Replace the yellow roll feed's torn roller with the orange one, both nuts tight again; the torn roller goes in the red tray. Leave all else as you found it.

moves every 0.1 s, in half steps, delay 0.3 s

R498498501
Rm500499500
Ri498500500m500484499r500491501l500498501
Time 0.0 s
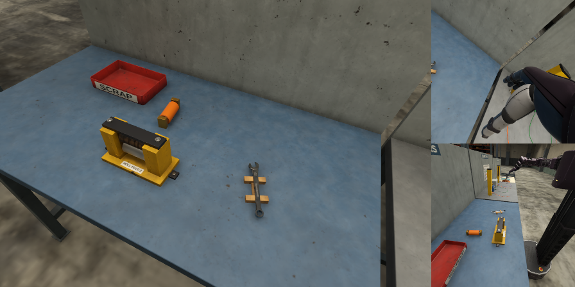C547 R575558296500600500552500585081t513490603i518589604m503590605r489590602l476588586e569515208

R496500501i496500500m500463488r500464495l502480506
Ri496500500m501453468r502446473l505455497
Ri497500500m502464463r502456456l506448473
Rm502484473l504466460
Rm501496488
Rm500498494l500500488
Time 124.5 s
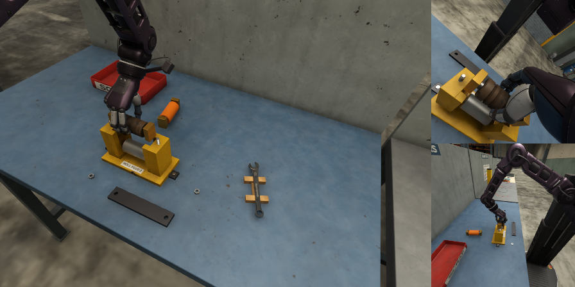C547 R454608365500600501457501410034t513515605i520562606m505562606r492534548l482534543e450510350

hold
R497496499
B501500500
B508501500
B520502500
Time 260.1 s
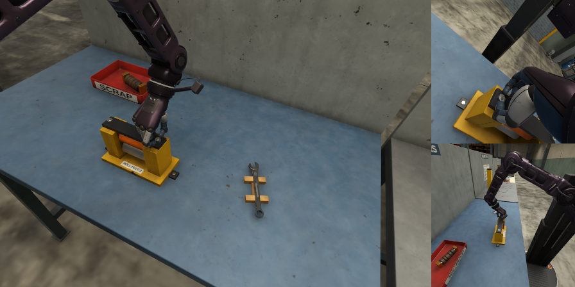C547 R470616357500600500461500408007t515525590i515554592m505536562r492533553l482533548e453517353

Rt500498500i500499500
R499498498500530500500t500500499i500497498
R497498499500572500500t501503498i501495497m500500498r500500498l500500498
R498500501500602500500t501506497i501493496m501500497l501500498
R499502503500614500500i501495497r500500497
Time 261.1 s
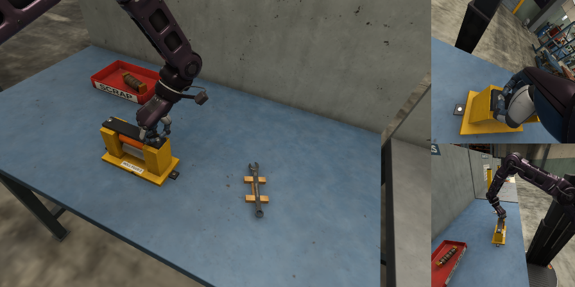C547 R470615358500600500416500446003t515527590i516549591m505536558r492534553l483533547e456518351

R499500498500548500500m500500498r499500498l500500498
hold
hold
Rt501506498m500501499r500500499l500501499
R499500498500498500500t500503499i500497499
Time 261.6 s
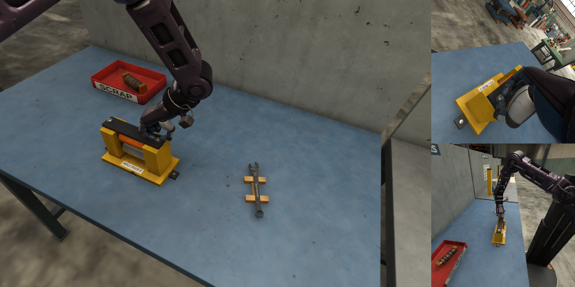C547 R471615358500600500401500513003t514527590i515549591m505536554r492534550l482533545e461516346

R499502498500492500500t500499500i500501500m500500501r500500501l500500501
R497502497500462500500t500497500i500502500m500499501r500500501l500499501
R497502497500432500500t500496500i500503500
R495500497500412500500t500497500
R495500497499406498500t500499500
R495498497499404498500i499502500m500500503r500500502l501500501
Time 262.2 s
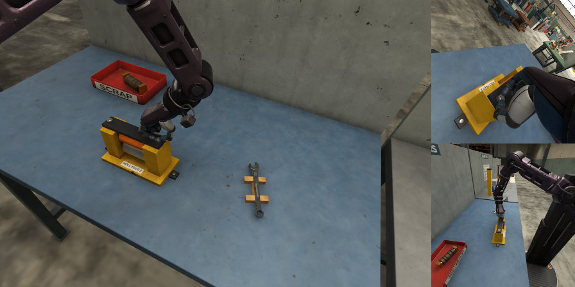C547 R471615358500600500400500503004t514527590i515550592m505536554r492533550l482533545e461517347

R495498497499404498500m500500505r500499502
R495500497500406500500m500500505r500501504l500501503
R497500497500412500500t501504501i501495500m500501505r500501505l500500505
R497498499500444500500r500501504l500500504
R497498499i501495500r500500502
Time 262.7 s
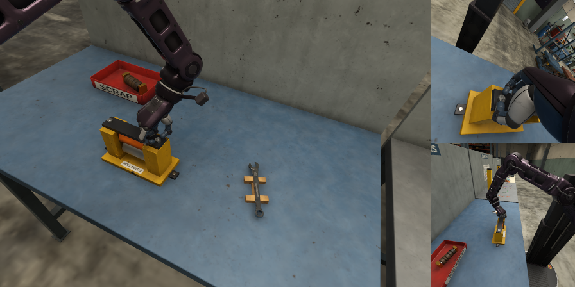C547 R470616357500600500427501432008t514524590i515554592m505536557r492533551l482533546e455518352

Rt500498500i500495500
R499500498499504498500t500502498i500496498r500500499
R497500499499508498500t500507496i501493495m500500497r500500497l500500498
R498500501500516500500t501512494i502490493l501500498
R498498501500536500500
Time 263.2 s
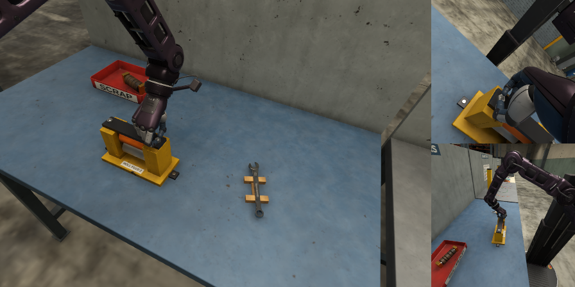C547 R470616357500600501460500408004t515526591i515549592m505537562r492534556l482533550e452516353

R498498501500558500500t502512495i503488494m500500497r500500498l501500498
R498498501500572500500r500500498
R499500503500574500500m500500497r500500498l500500498
R499500503500568500500i503488492m500500497r500500498l500500498
R498500501500560500500
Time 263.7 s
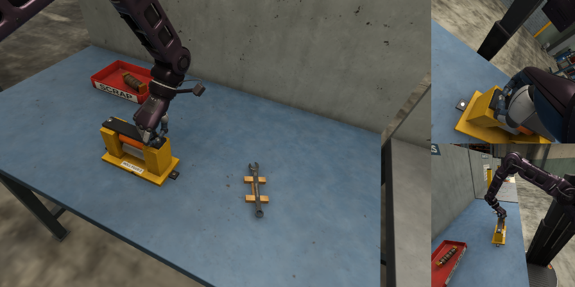C547 R470616357500600500440500420003t514527590i515549592m506537559r492534553l483533548e454517353

R500500500502548499500m500500498r500500498l500500498
R500500500502536499500t502509496i502490495
R500500500500520500500t502503499i501496499m500500501r500501500l501500500
R500500500500506500500t501499500i500501500m500500501r500500501l500500501
Rt501497500i499503500
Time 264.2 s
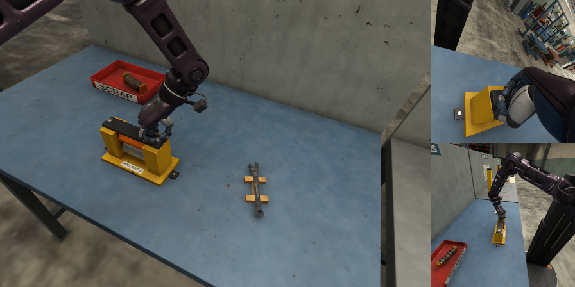C547 R470615358500600500407500462003t513527591i515549592m506537554r492534550l482533545e458518350

Rt500494501i499505499
R497500499t501493500i499507499m500500503r500500502l500500502
Rt501498500i499506499m500500505r500500503l500500503
Ri499502500m500500505r500500503
Ri500499500m500500504r500501503l500500502
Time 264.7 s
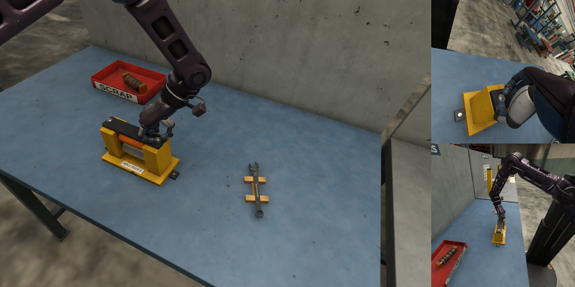C547 R471616358500600501405500470007t513525591i515552592m506537555r492534550l482533545e458518349

R497496499t500495500i499506500m500500503r500500502
R497480499t499486502i498515502l500500502
R495460497t499485502r500500501
R481442487t499489502
R468432479500502500500
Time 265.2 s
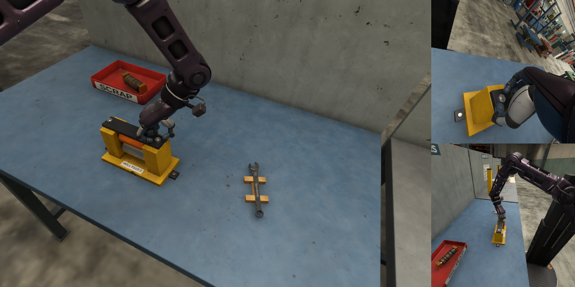C547 R471615358500600501405500470013t514522591i514557592m506537561r492534554l482533549e458518349

R471416472
R482406470
R496414476
R505436484498498501500
R506464492
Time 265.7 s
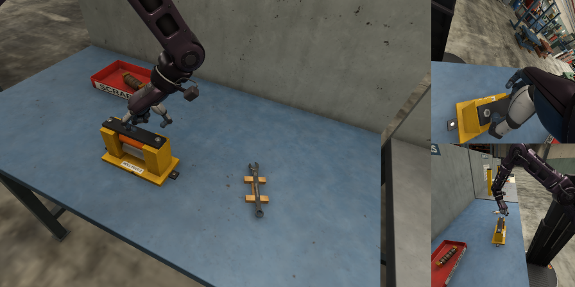C547 R467601354501600501404501471035t513507593i512572594m506537562r492534555l482533550e454504344

hold
hold
hold
hold
hold
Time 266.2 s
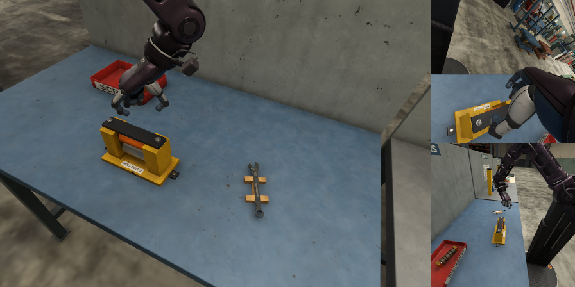C547 R467588351501600500405501470035t513507593i512572594m506537562r492534555l482533550e450495339

hold
hold
hold
hold
hold
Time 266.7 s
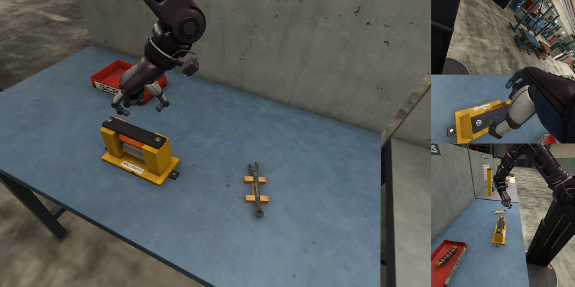C547 R467588351500600500405500470035t513507593i512572594m506537562r492534555l482533550e450495339

hold
hold
hold
hold
hold
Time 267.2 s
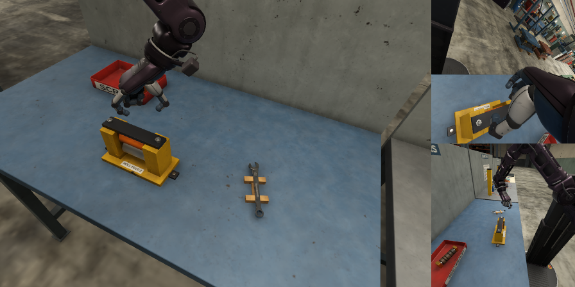C547 R467588351500600500405500470035t513507593i512572594m506537562r492534555l482533550e450495339

done
